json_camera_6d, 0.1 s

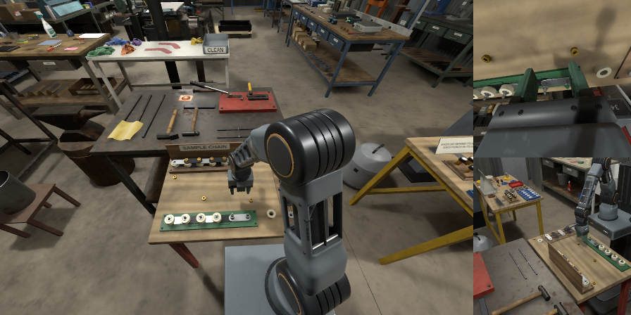R 14 133 724, 0 67 74, 100 -4 4, 54. Base. Camera 724, 0 -66 -75
{"arm": {"position": [0.014, 0.133, 0.724], "rotation": [-0.056, -0.743, 0.667, 0.998, -0.041, 0.039], "gripper": 0.054}, "base": [0.000, 0.000, 0.000]}

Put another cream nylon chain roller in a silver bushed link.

{"arm": {"position": [0.062, 0.098, 0.756], "rotation": [-0.056, -0.745, 0.665, 0.998, -0.045, 0.034], "gripper": 0.054}, "base": [0.000, 0.000, 0.000]}
